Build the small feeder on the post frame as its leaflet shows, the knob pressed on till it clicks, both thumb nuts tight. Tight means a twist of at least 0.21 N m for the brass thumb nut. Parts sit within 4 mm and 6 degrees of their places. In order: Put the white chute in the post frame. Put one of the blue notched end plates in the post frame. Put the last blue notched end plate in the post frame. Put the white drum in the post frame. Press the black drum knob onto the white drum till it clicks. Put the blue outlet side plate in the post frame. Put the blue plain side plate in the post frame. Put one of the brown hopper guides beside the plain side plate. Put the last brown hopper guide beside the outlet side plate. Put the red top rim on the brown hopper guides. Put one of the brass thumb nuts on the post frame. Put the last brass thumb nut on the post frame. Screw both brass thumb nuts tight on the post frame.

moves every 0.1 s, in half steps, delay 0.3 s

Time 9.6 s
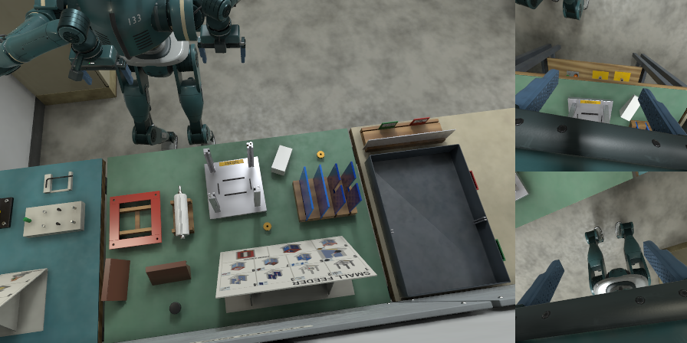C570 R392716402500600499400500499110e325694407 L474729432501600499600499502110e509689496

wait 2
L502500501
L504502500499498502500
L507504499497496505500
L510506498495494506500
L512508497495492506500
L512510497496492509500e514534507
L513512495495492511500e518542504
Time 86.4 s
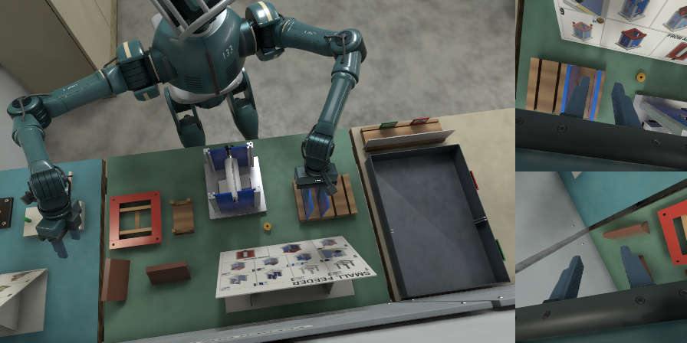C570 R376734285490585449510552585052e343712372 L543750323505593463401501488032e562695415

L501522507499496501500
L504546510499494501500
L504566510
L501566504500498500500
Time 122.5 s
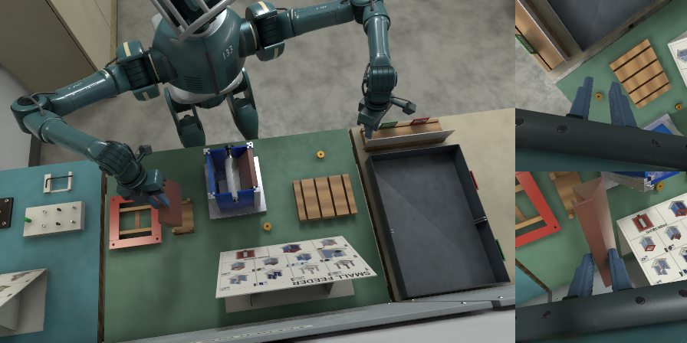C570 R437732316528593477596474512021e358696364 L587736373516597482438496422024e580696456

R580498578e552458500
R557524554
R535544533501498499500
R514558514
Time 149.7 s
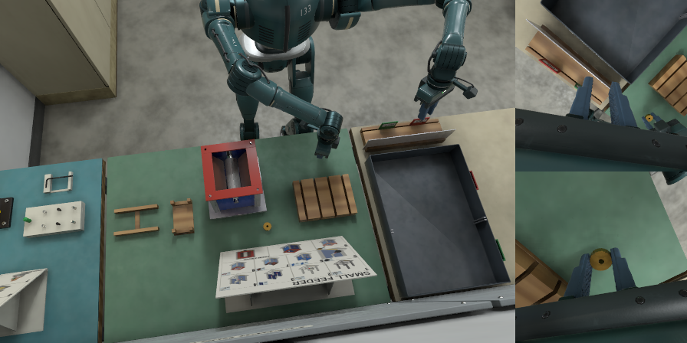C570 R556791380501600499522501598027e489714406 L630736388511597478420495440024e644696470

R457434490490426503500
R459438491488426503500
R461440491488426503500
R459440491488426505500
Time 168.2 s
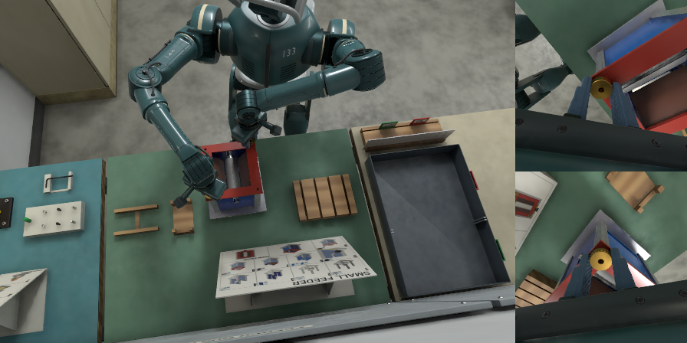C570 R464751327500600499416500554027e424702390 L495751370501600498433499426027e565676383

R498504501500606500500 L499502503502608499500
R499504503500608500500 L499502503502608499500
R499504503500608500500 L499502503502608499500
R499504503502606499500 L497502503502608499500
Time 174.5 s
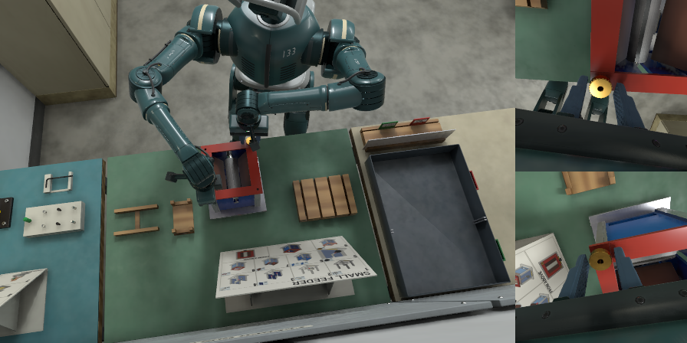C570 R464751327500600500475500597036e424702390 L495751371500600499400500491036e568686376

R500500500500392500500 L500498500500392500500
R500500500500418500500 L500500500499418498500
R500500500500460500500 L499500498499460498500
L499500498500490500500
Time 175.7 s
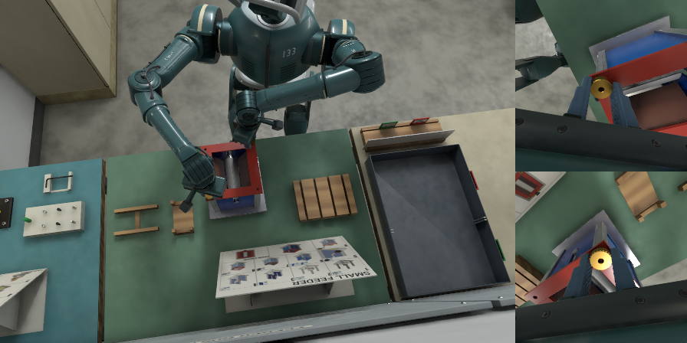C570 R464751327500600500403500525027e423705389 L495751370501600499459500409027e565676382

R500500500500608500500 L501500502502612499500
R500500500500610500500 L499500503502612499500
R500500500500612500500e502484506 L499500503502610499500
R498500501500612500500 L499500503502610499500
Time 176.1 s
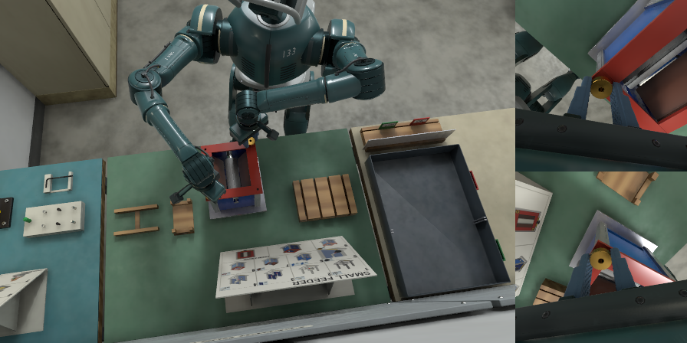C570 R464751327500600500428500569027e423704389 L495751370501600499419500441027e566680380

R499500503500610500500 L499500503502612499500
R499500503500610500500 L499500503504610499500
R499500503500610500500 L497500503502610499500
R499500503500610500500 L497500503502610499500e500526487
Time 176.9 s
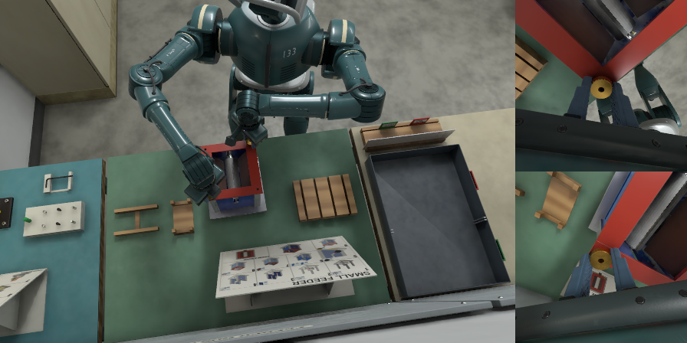C570 R464751326500600499570501571027e424700390 L495751370501600499442502582027e569693372

R499500504500610500500 L495500504503610501500
R501502504500610500500 L495498504503610501500
R501502504502608499500e510482505 L496498506503610501500e495520493
R501502504502608499500 L496498506502610499500
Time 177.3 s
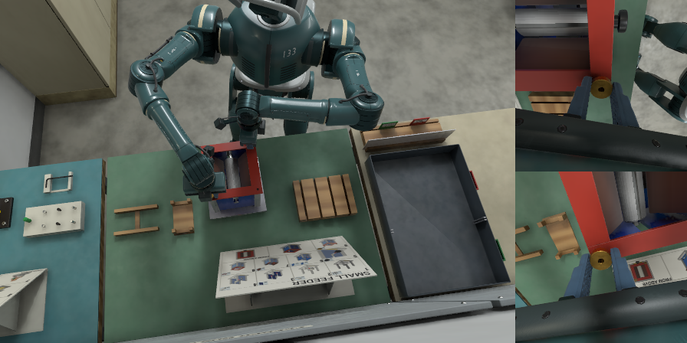C570 R464751326500600499600500499027e425697391 L495751370501600498517501599027e569698369

R501502504500610500500 L496500506502612499500
R501502504500612500500 L496498506504612499500
R501502504502610499500 L496498506504610501500
R501502504502610499500 L496500506504610501500
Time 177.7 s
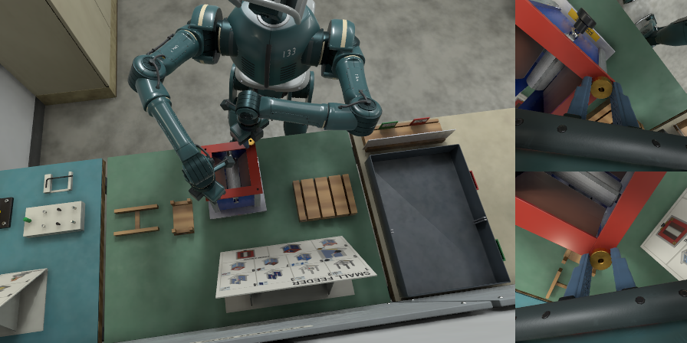C570 R464751326500600499570500429027e427694392 L495751370501600498582500557027e569703367

R501502502500610500500 L496500506502612499500e497512497
R501502502500610500500 L496498506502610499500
R501502502500610500500e517480506 L496498508502610499500
R501502502500584500500 L498498507502584499500
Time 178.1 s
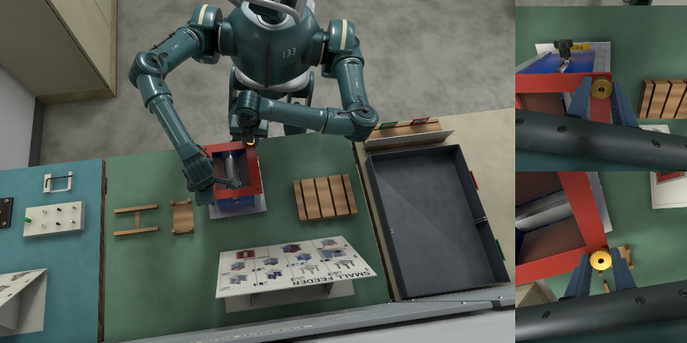C570 R464751327500600499498499400027e429691393 L495751370501600499598499482027e568708366

R501502502500538500500 L498498505502542499500
R501502502500510500500
hold
hold
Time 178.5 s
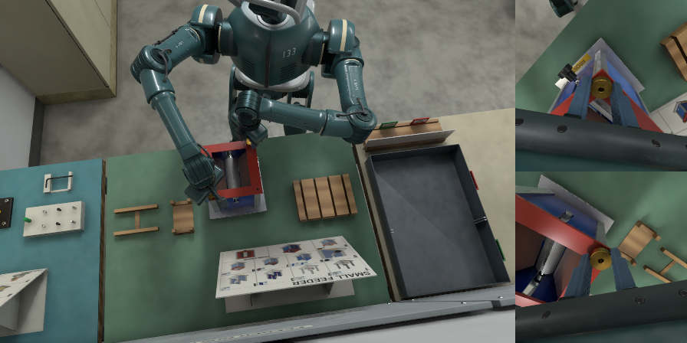C570 R464751327499600499438499422027e432687394 L495751370501600498567498426027e568711365

L500500500500500500500
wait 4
R501502502500498500514 L500500500500500500515
R501502502500498500509 L500500500500500500509
hold
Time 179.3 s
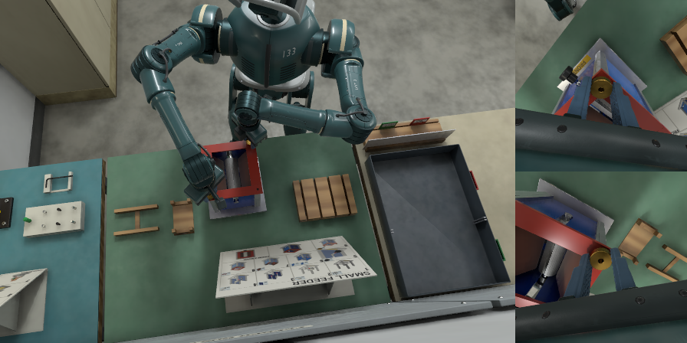C570 R464751327499600499436499423027e432687394 L495751370501600499565498424027e568711365

hold
R499498498500480500500 L499500503500478500500
R500498500500438500500 L498500505501436502500
R500500500500404500500 L498500505500404500500
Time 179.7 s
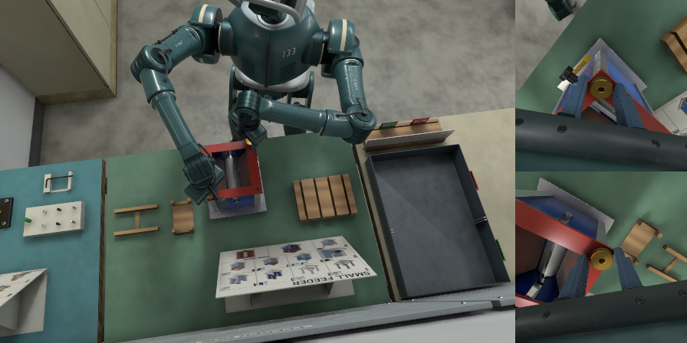C570 R464752327499600499437499423036e432687394 L495751370501600499565498424036e568711365

R500500500500392500500 L501498502500392500500
R500502500500390500500 L500500500500390500500
R500500500500390500500 L500500500498390501500
R500500500500388500500 L500500500498388501500e505474507
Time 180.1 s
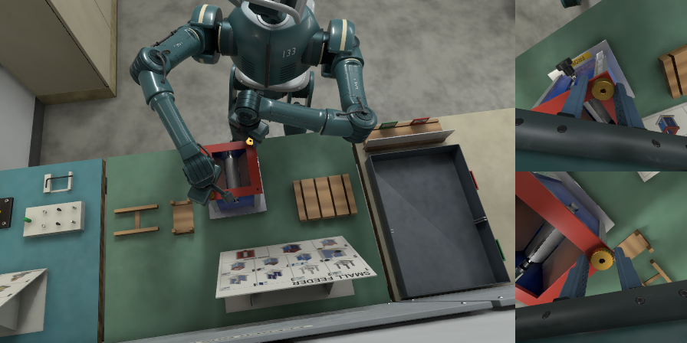C570 R464751327500600499470499405036e430689393 L495751371501600499589499454036e568710366

R500500500500388500500 L500500500500388500500
R500500500500390500500 L500500500500390500500
R500500500500390500500 L500500500500390500500
R500500500500390500500e495510498 L500500500498390501500
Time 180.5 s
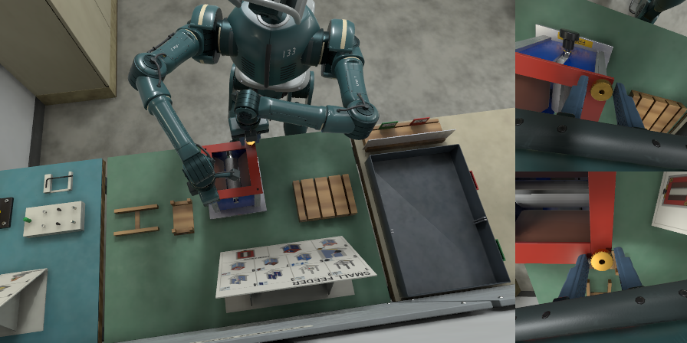C570 R464751327500600499547500412036e427693392 L495751371501600499595499531036e568706367

R500500500500388500500 L502500499498388501500
R502500499500390500500 L502500499498390501500e502472512
R500500500500390500500 L500500500500390500500
R500500500500390500500 L500500500500388500500
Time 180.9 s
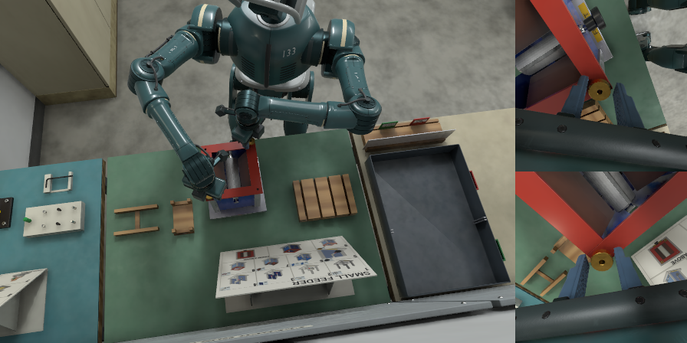C570 R464751327500600500596500471036e426696391 L495751371501600499545500590036e569701368

R500500500500390500500 L500500500498390501500
R500502500500390500500e497508497 L500500500498390501500
R500500500499390498500 L500500500498390501500
R500500500499390498500 L500500500500390500500e497468516
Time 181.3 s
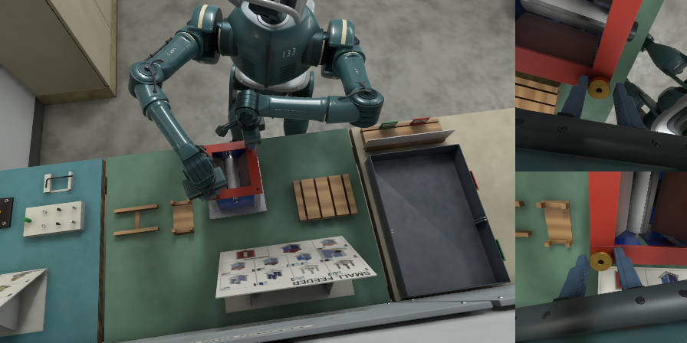C570 R464751327500600500587501548036e425699390 L495751371501600499467501594036e569696370

R500500500500388500500 L500500500500390500500
R500500500500390500500 L499500498500392500500
R500500500500390500500 L500500500498388501500
R500500500500390500500 L500500500498388501500
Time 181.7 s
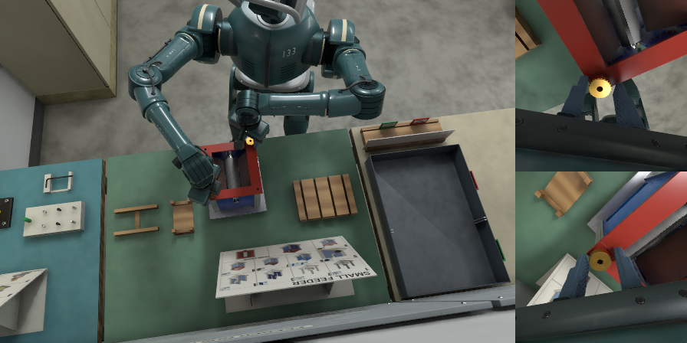C570 R464751327500600499527501596036e424701390 L495751371501600499410501543036e569690373

R500500500498390501500 L500500500500390500500
R500500500498390501500e500504500 L502500499500390500500e489464528
R500502500500390500500 L502500499500390500500
R500500500500408500500 L500500500499408498500
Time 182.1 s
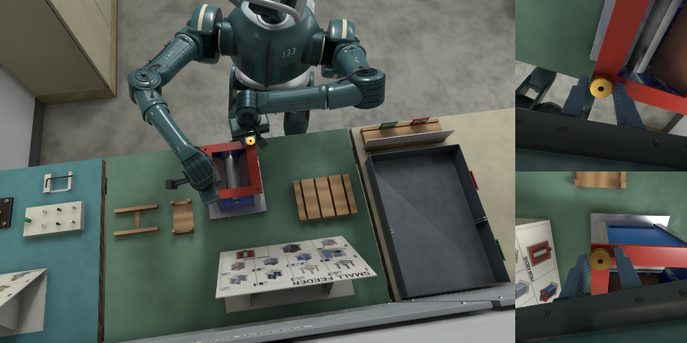C570 R464752327500600500450500587036e423704389 L495751371501600499406500466036e568684377

R500500500500452500500 L500500500500452500500
R500500500500484500500
hold
R500500500500500500464 L500498500500500500464
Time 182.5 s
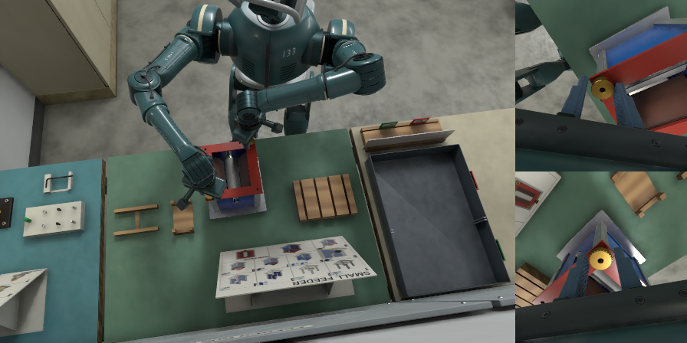C570 R464751327500600499405500530036e423705389 L495751371501600499454500411036e566677382

hold
L500500500
hold
hold
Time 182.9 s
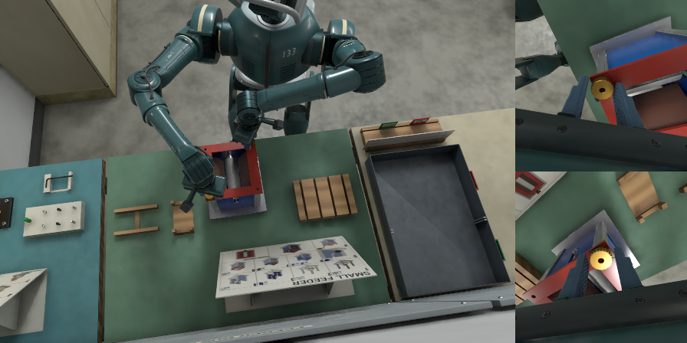C570 R464751327500600499403500523036e423706389 L495751371500600499460500408031e566677383

hold
R500500500500522500500 L501500502499522498500
R500500500500562500500 L501500502500562500500
R500500500500596500500 L501500502502596499500
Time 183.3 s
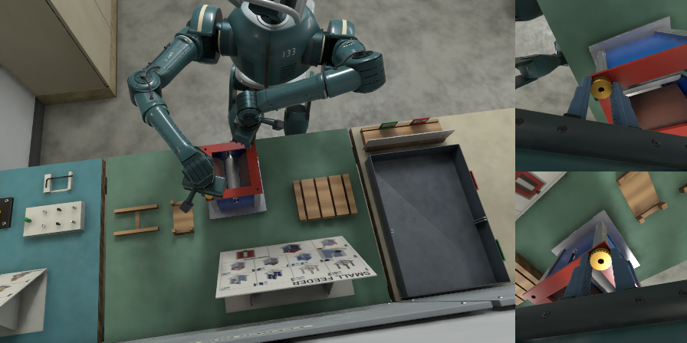C570 R464752327500600499403500523027e423706389 L495751370500600499460499408027e566677383

R500500500500608500500 L499500503502610499500
R500500500500610500500e505484502 L499500503502612499500
R500500500502610499500 L499500503502612499500
R498500501502610499500 L499500503502610499500
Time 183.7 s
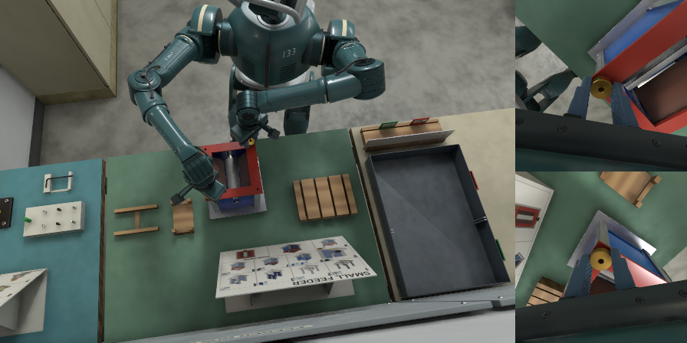C570 R464752327500600499425501566027e423705389 L495751370501600499423500436027e567680380

R499500503500610500500 L499500503502610499500
R499500503500610500500 L499500503502612499500
R499500503500610500500 L497500503502612499500e501526485
R499500503500610500500 L497500503502610499500
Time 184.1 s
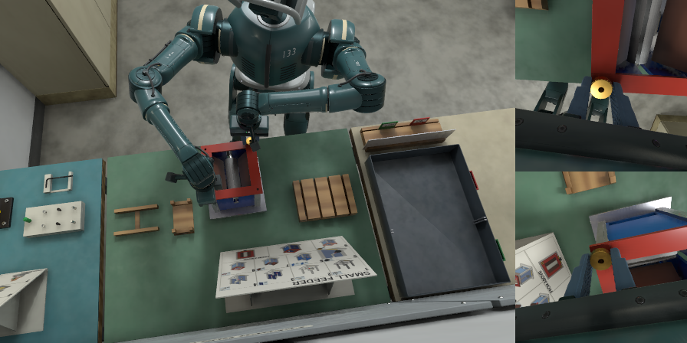C570 R464752327500600500494500600026e423703390 L495751370501600499401501510027e568687375

R499500503502610499500 L497500503502610499500
R499500503502610499500e508484504 L497500503502610499500
R499500503502610499500 L495500504503610501500
R499500503501610502500 L495500504503610501500
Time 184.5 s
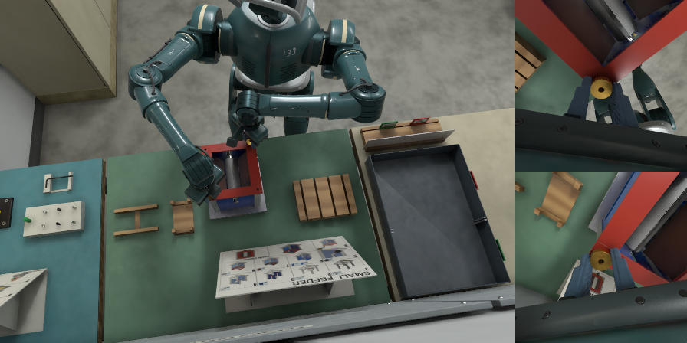C570 R464752326500600499567501574026e424701390 L495751370501600499438502578027e569693372

R499500503500610500500 L495500504503612501500e499520492
R501500502500610500500 L495500504503612501500
R501500504502610499500 L496500506503614501500
R501500504502610499500 L496500506502612499500
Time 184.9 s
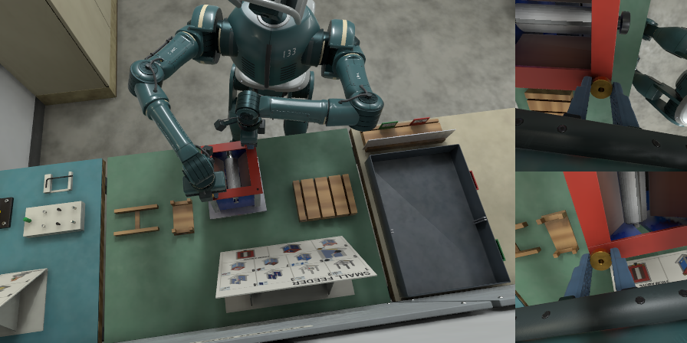C570 R464752326500600499600500505026e425698391 L495751370501600498511501599027e569699369

R501500504502612499500e510482505 L496500506502612499500
R501500502500610500500 L496500506504612499500
R501500502500610500500 L496500506504612499500
R501500502500610500500 L496500506504612499500
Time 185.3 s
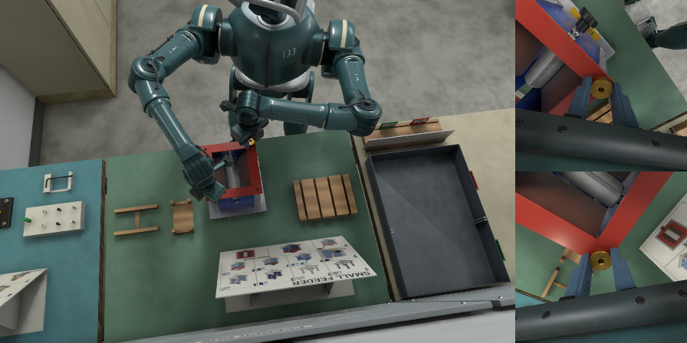C570 R464752326500600499574500432026e426695392 L495751370501600498579501561027e569703367

R501500502500610500500 L496500506502612499500
R501500502500610500500 L496500506502612499500
R501500502500612500500 L496500506502612499500e497514497
R501500502500592500500e515482505 L496500506502592499500
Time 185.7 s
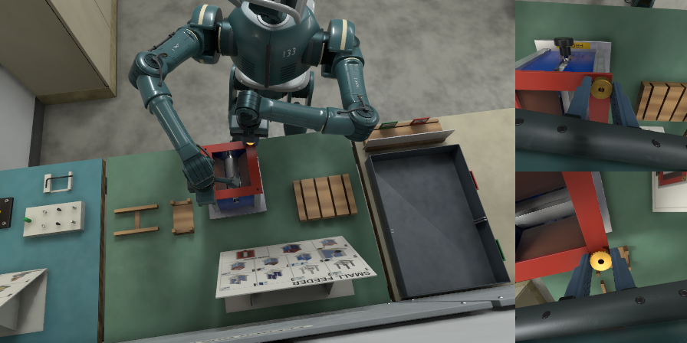C570 R464752327500600499504499400026e428692393 L495752370501600498599499487027e568708366

R501500502500550500500 L498500505502550499500
L498500505502518499500
hold
hold
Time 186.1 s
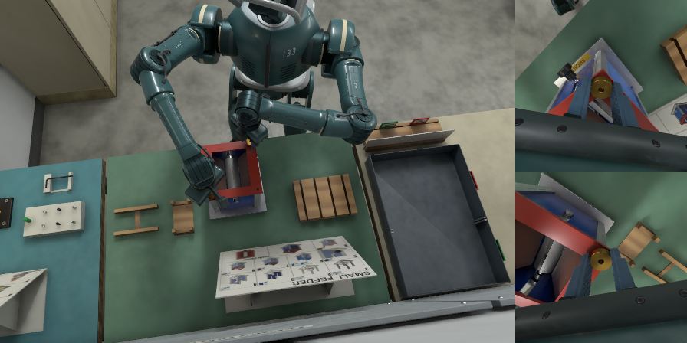C570 R464752327499600499439499421026e431688393 L495752370501600498568498427027e568711365

L500500500500500500500
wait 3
R501500502500498500515 L501500502500498500515
R501500502500498500510 L501500502500500500509
L500500500500500500500
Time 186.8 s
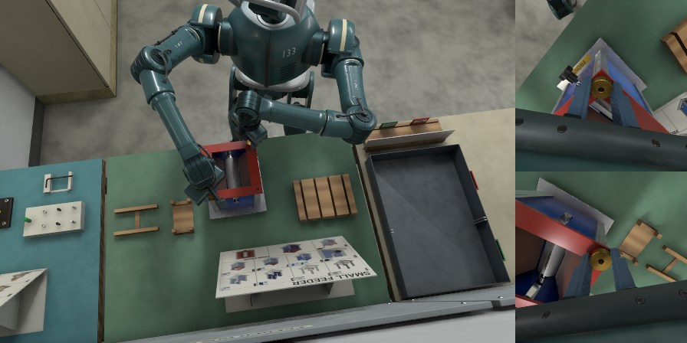C570 R464752327499600499437499422026e431688394 L495752370501600499566498425027e568711365

hold
R499500498499486498500 L498500501500486500500
R500500500500448500500 L499500504500448500500
R498500501500410500500 L498500505500410500500
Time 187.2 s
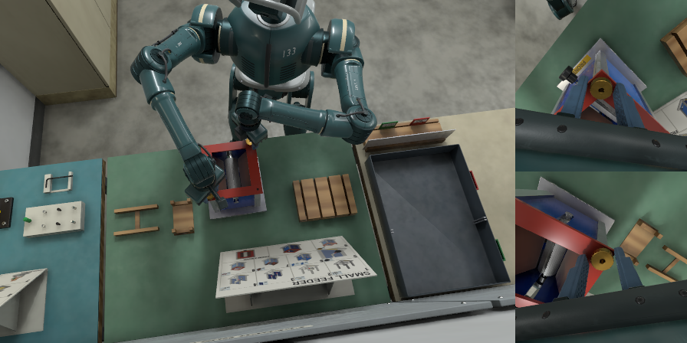C570 R464752327499600500437499422036e431688394 L495752370501600498566498425036e568711365

R500500500500394500500 L499500503500394500500
R500500500500390500500 L500500500500390500500
R500500500500390500500 L500500500500390500500
R500502500500390500500 L500500500499388503500e505476507
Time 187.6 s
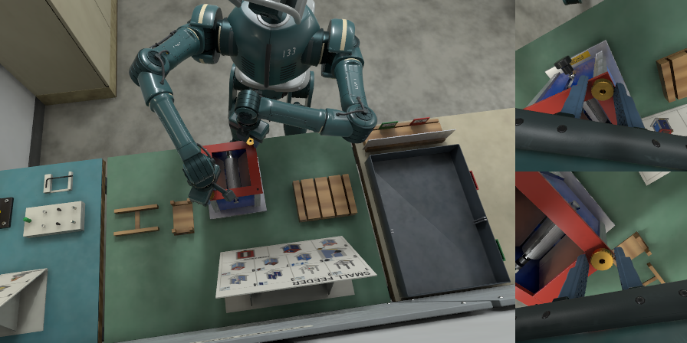C570 R464752327500600499477499403036e430689393 L495752371501600499592499460036e568710365

R500500500500390500500 L500500500498388501500
R500500500500390500500 L500500500500390500500
R500500500500390500500e495508498 L500500500500390500500
R500502500500390500500 L500500500498390501500
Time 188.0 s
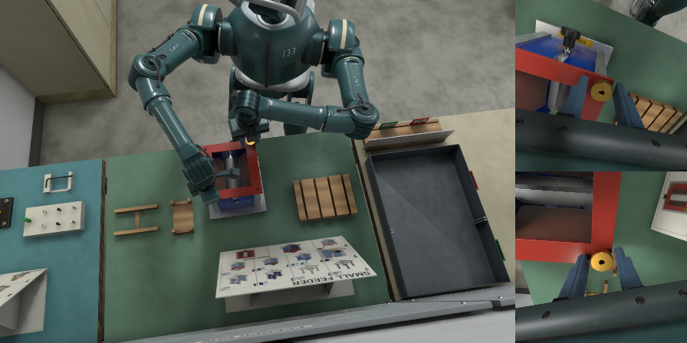C570 R464752327500600500552500415036e427693392 L495752371501600499593500537036e568706366

R500500500498390501500 L502500499498390501500
R500500500500388500500 L500500500500390500500
R500500500500388500500 L500500500500390500500e502472512
R500500500500390500500 L500500500498390501500
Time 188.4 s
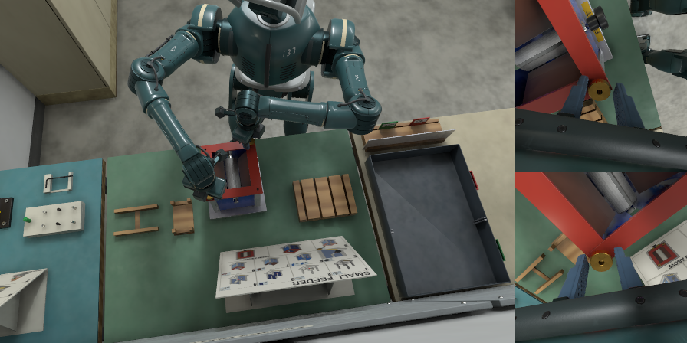C570 R464752327500600500597500477036e426696391 L495752371501600499539501592036e569702368

R500500500500390500500 L500498500498390501500
R500500500500390500500e497508497 L500498500500388500500
R499500498499390498500 L500500500500388500500
R500500500500390500500 L500502500498390501500
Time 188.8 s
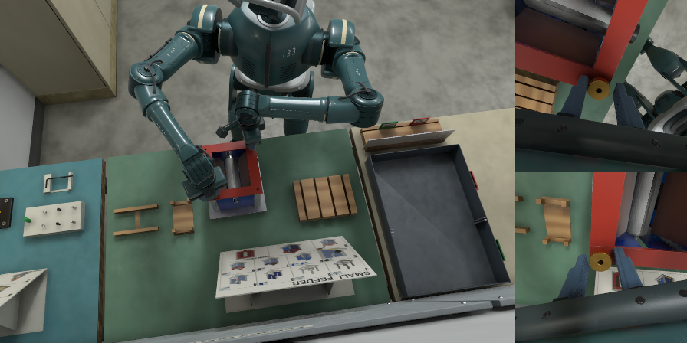C570 R464752327500600500585501553036e424699390 L495751371501600499462501593036e569696370

R500500500500390500500 L500500500498390501500
R500500500500390500500 L502500499500390500500
R500500500500390500500 L502500499500390500500
R500500500500388500500e497506499 L500500500500390500500e491464522
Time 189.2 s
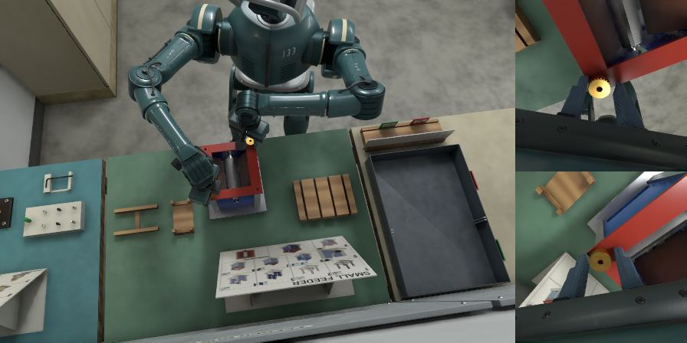C570 R464752327500600500522500598036e424701390 L495752371501600499408501538036e569691372

R500500500500390500500 L500500500497390499500
R500500500500388500500 L500500500497388499500
R500500500500388500500 L500500500500390500500
R500500500500404500500 L500500500500404500500
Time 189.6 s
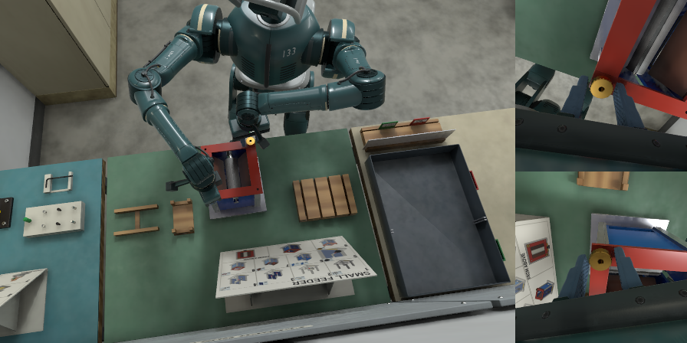C570 R464752327500600500446500584036e423704389 L495752371501600499408500462036e568685376

R500500500500444500500 L500500500500442500500
R500500500500480500500 L500500500
hold
R502500499500500500464 L499500498500500500464
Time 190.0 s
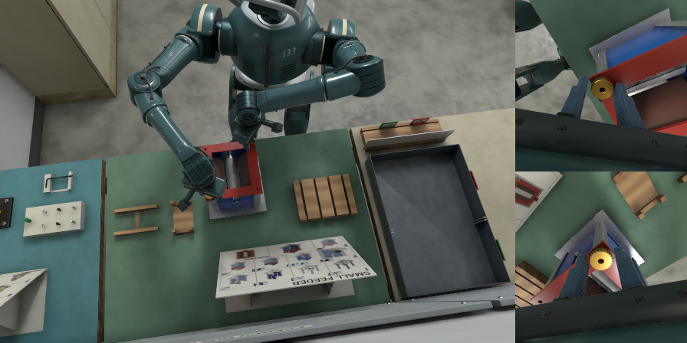C570 R464752327500600500404500528036e423706389 L495752371501600499456500410036e566678381

L500500500
hold
hold
R500500500500514500500 L501500502500514500500
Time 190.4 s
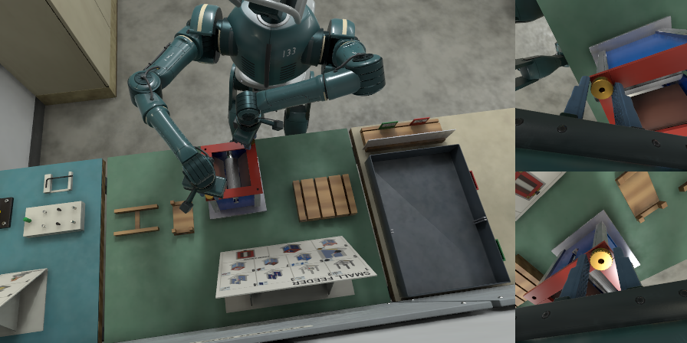C570 R464752327500600500403500524029e423706389 L495752370501600499460500409028e566678381

R500500500500552500500 L501500502500554500500
R500500500500590500500e501488504 L501500502500590500500
R500500500500606500500 L501500502502608499500
R500500500500610500500 L501500502502610499500
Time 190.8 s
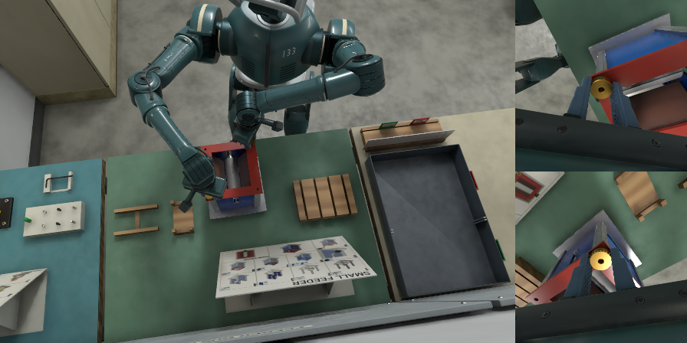C570 R464752327500600500405500532026e423706389 L495752370501600499453500412027e566678381

R500500500500610500500 L501500502502610499500
R501500502500610500500 L499500503502610499500
R499500503500610500500 L499500503502610499500
R499502503500610500500e504484505 L499500503502610499500e501526485
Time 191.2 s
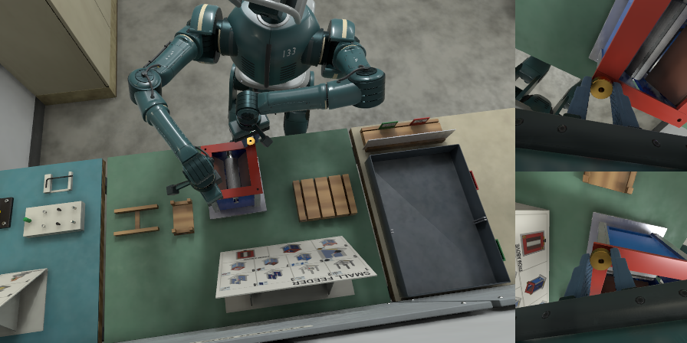C570 R464752327500600500453500588026e423704389 L495752371501600498405500468027e568684376

R499502503500610500500 L496500501502610499500
R499502503500610500500 L496500501502610499500
R499502503502610499500 L496500501502610499500
R499502503502610499500 L497498503503610501500
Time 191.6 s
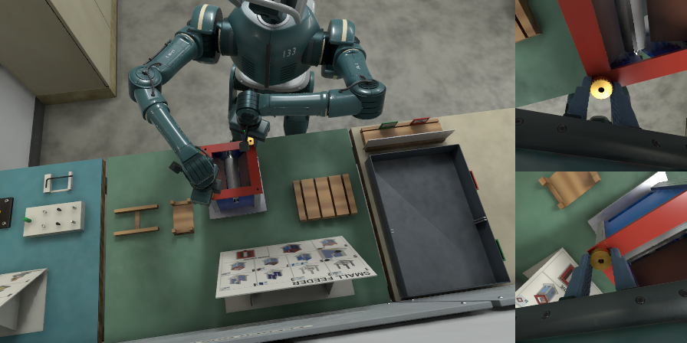C570 R464752326500600499529501596026e423702390 L495752370501600499411501545027e569690373

R499502503502610499500 L495498504503612501500
R499502504502608499500 L495498504503610501500e499520492
R499502504500610500500 L495498504503610501500
R501502504500610500500e508482505 L495498504503610501500
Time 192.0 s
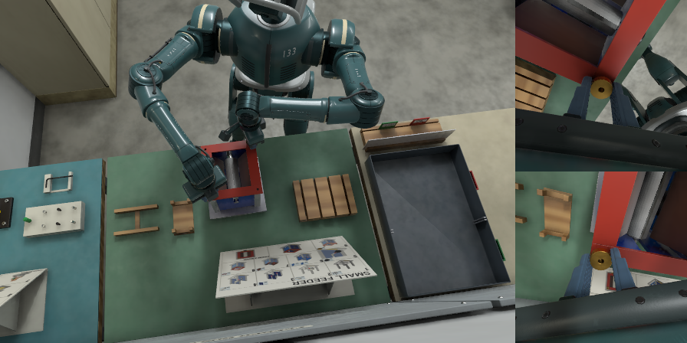C570 R464752326500600499589501546026e424700390 L495752370501600499469501595027e569697370

R501502504502610499500 L496498506503610501500
R501502504502610499500 L494498506503610501500
R501502504502610499500 L494498506503612501500
R501502504500608500500 L494498506502610499500
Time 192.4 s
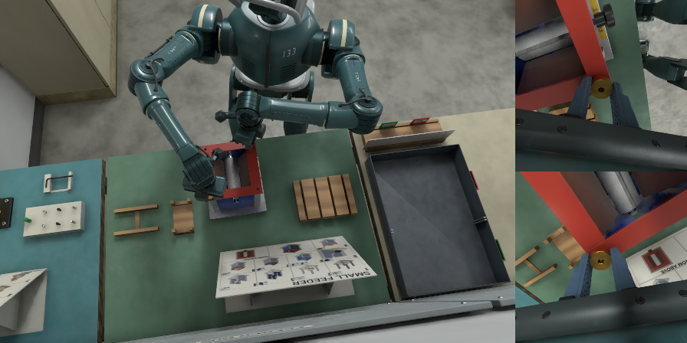C570 R464752326499600499595500470026e425697391 L495752370501600498546501589027e569701368

R501502504500610500500 L496498508502610499500e496516495
R501502504500610500500 L496498508504612499500
R501502504500610500500e513480506 L496498508504612499500
R501502502500610500500 L496498508504612499500
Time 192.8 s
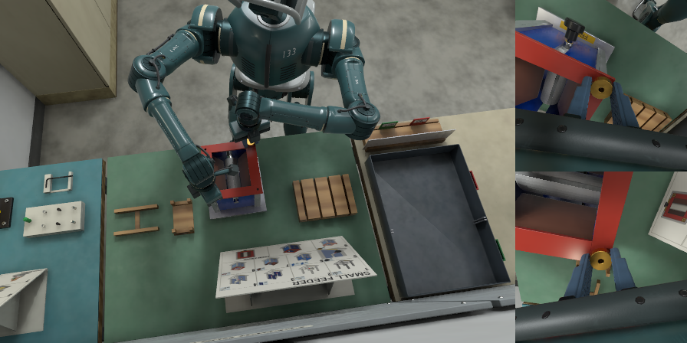C570 R464752326499600499546500411026e427694392 L495752370501600498595500530027e569706366

R501502502500610500500 L496498508502610499500
R501502502499598498500 L496498508502598499500
R501502502499558498500 L498498507502560499500
R501502502500520500500
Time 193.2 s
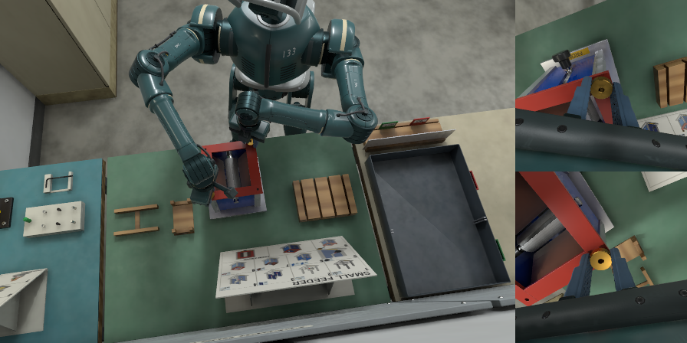C570 R464752327499600499470499405026e429690393 L495752370501600498589499454027e568710365

hold
hold
L501500502500500500500
hold
